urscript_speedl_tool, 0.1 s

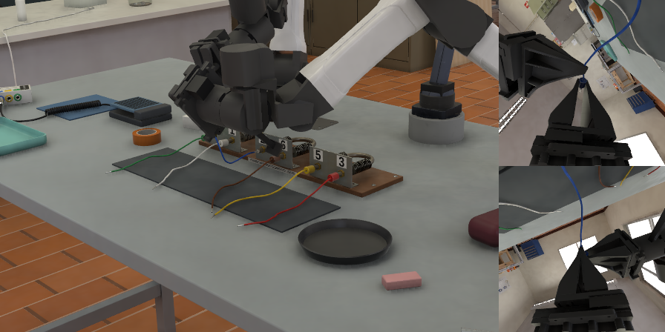R -86 368 1296, -60 43 -68, 68 -19 -71, 0. L -102 353 1276, -63 2 78, -59 65 -49, 11. Camera 1293, -1 33 94, 100 4 0

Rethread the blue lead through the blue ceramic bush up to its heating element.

speedl(in_tool([-0.005, 0.012, 0.000, -0.02, -0.02, 0.13]), a=5) # right
rq_move(255) # right
speedl(in_tool([0.004, -0.006, -0.001, 0.03, 0.02, -0.02]), a=5) # left
rq_move(230) # left
